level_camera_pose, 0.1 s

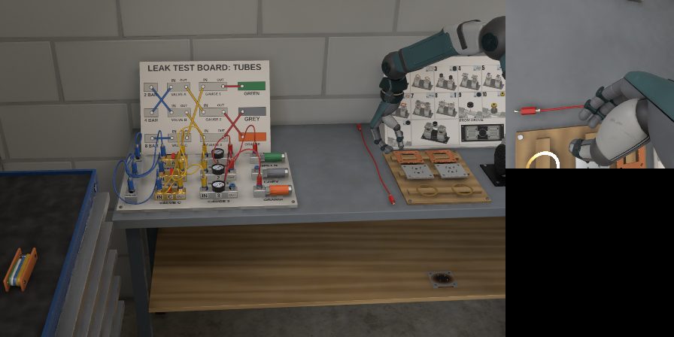R 412 859 1551, 47 79 -38, -62 61 50, 26, tips 15 26 124, 24 67 125, 6 68 125. Base. Camera 1797, 0 52 86, 100 0 0
R603715638547579462438561550026t500500500i500500500m500500500 B500500500

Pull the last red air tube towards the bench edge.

R603729638547580462438560550026
